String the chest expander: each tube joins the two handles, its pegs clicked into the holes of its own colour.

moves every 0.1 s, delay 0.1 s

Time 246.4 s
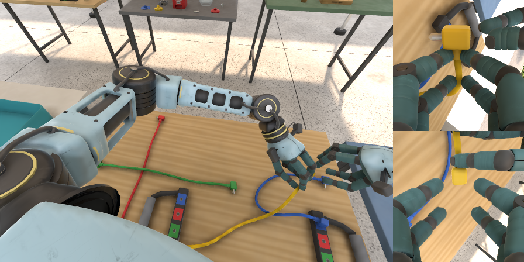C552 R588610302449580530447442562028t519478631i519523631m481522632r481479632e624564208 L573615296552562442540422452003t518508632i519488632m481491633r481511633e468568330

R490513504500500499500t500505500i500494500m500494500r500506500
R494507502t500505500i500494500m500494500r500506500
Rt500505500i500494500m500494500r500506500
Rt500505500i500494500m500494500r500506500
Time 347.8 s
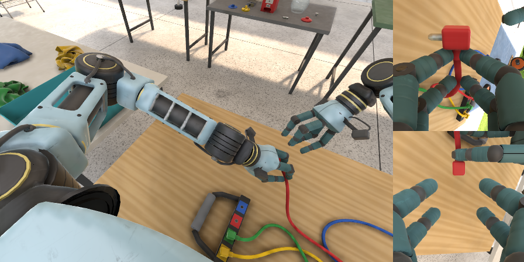C552 R573604319440577479421438501042t519471631i519529631m481529631r481470631e601568254 L562615302579562499562421499002t518507632i519488632m481490632r481510633e450563332

Lt500473483i500538475m500537473r500462472
Lt500476486i500533480m500533478r500466478
hold
L501500499
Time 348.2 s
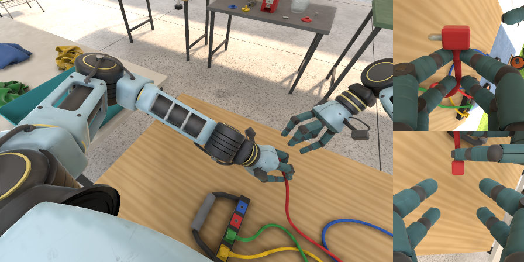C552 R573604319440577480421438501042t519471631i519529631m481529631r481470631e602568254 L562615302579562499562421499003t518507632i519488632m481490633r481510633e450563332

R500499498
hold
L500500499
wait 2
R494507497500499500500t500504500i500495500m500495500r500505500
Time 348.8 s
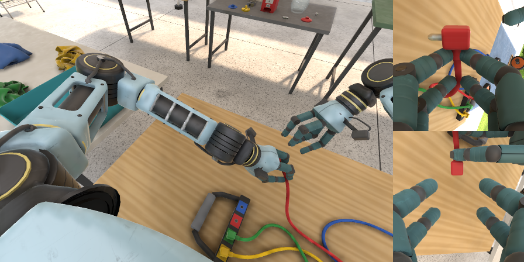C552 R573604319440577480421439501042t519471631i519529631m481529631r481470631e602568254 L562615302579562499562421499003t518507632i519488632m481490633r481510633e451563332

R488514495501498499500
R483521493501497499500t500504500i500495500m500495500r500505500
R481523492501497499500t500504500i500495500m500495500r500505500e499512497
R482522492t500504500i500495500m500495500r500505500e499511498
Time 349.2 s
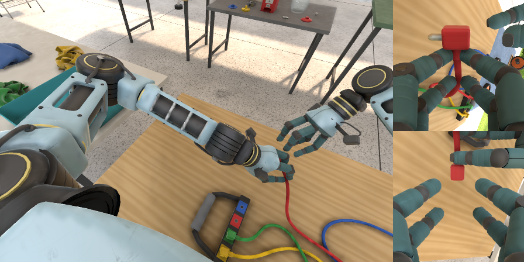C552 R569609318441578479421439499033t519475631i519524631m481524631r481475631e602570253 L562615302579562499562421499003t518507632i519488632m481490633r481510633e451563332

R485518493t500504500i500495500m500495500r500505500e500508497
R489512494500499500500t500504500i500495500m500495500r500505500
R494507496t500504500i500495500m500495500r500505500
Rt500504500i500495500m500495500r500505500
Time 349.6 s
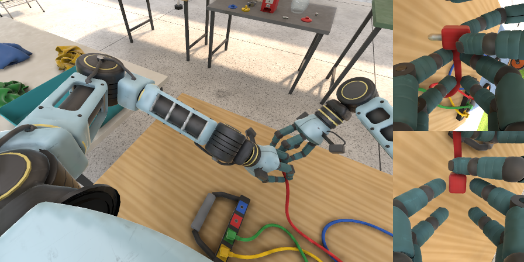C552 R565615316441578478421439497021t519481631i519518631m481518631r481482631e602574252 L562615302579562499562421499003t518507632i519488632m481490633r481510633e451563332

Rt500504500i500495500m500495500r500505500
Rt500504500i500495500m500495500r500505500
Rt500499500i500501500m500495500r500505500
Rm500495500r500505500
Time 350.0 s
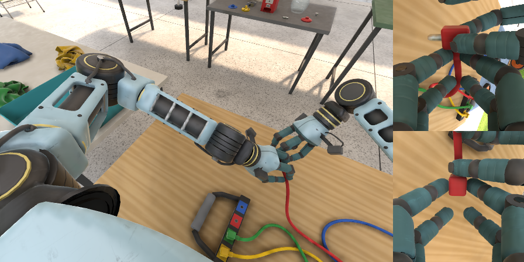C552 R564615316441578478421439497015t519484631i519515632m481513631r481487631e602574252 L562615302579562499562421499003t518507632i519488632m481490633r481510633e451563332

Ri500500499m500495500r500505500
Rm500495500r500505500
Rm500495500r500505500
Rt500507498i500489496m500489495r500511495
